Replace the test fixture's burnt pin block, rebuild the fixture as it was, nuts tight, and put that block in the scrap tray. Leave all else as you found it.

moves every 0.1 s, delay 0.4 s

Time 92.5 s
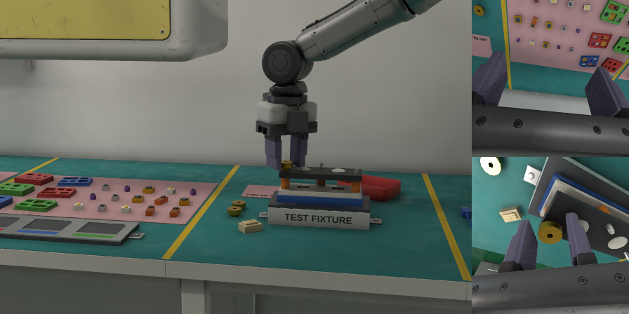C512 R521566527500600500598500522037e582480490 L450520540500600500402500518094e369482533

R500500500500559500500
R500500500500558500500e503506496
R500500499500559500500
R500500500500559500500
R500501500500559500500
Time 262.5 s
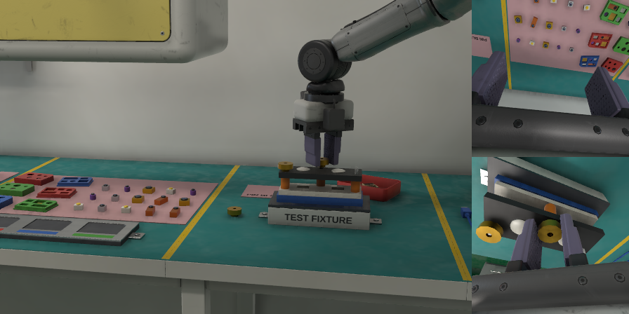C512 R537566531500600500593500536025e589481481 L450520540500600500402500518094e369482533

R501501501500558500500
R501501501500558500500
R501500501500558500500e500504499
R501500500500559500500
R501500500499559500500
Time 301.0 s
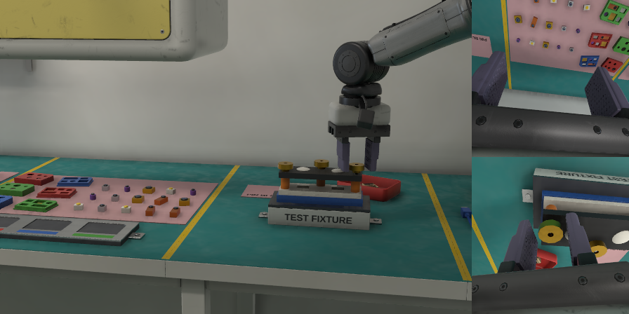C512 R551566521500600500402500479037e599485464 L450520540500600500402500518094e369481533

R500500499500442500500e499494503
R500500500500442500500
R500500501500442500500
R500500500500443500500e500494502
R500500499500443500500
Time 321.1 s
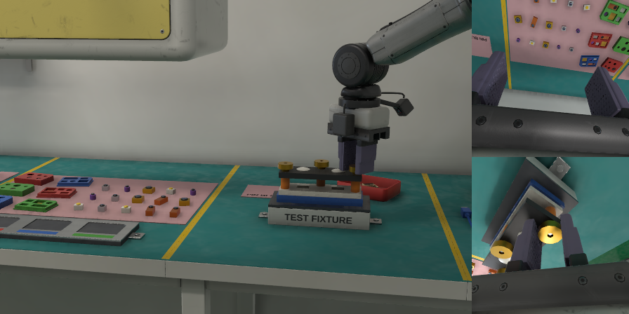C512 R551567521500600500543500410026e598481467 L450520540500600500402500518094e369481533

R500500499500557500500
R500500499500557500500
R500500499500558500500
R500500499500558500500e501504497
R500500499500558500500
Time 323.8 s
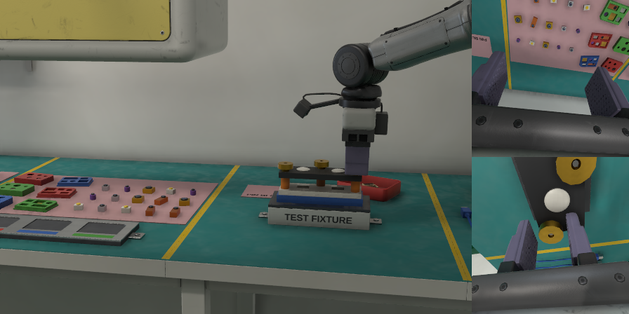C512 R551567521500600500519500598037e599490462 L450520540500600500402500518094e369482533

R495480495499492500540
R489479489500482500540
R483476483500471500540
R479475479500462500534e502486499
R478476478500458500500
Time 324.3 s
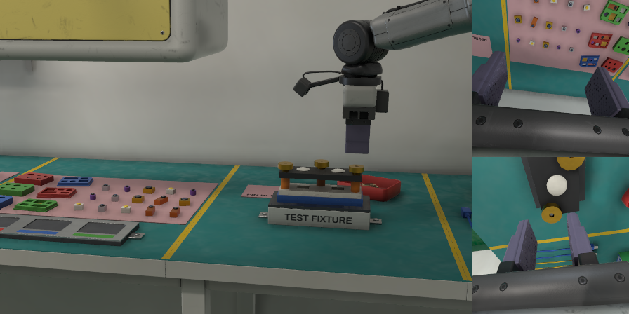C512 R551556520500600500517500599042e601486460 L450520540500600500402500518094e369482533

R479479479499464500500
R482484481499473500500
R487492487500484500500
R492498492500493500500
hold
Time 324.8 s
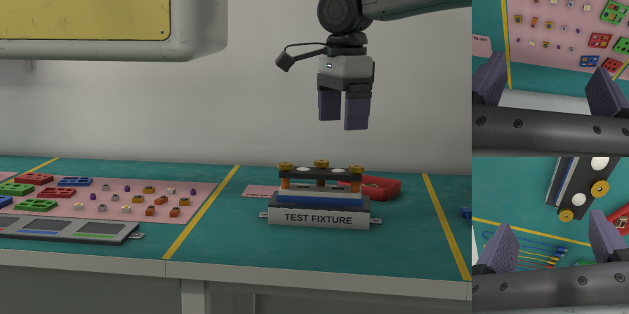C512 R540542510500600501455500589092e602480459 L450520540500600500402500518094e369481533

R499501499
hold
hold
hold
hold
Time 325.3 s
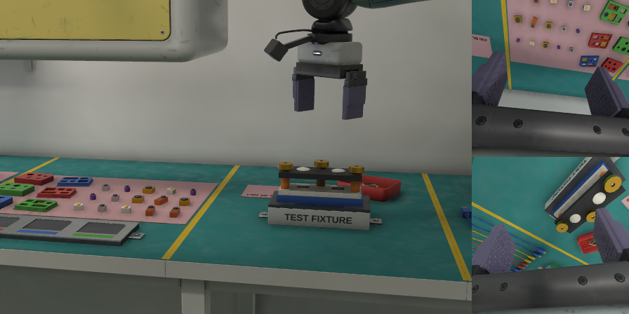C512 R535539505500600500437500577094e602479459 L450520540500600500402500518094e369481533

hold
hold
hold
hold
hold
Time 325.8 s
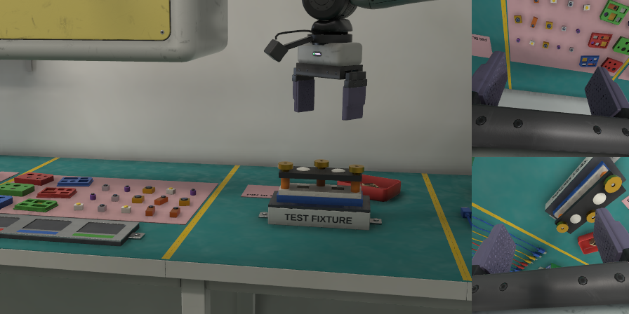C512 R535539505500600500437500578094e602479459 L450520540500600500402500518094e369481533

hold
hold
hold
hold
hold
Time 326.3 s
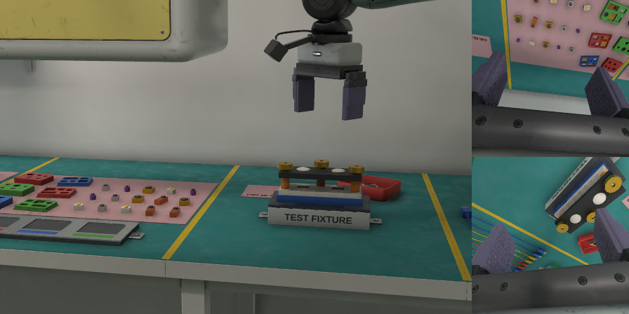C512 R535539505500600500437500578094e602479459 L450520540500600500402500518094e369481533

done
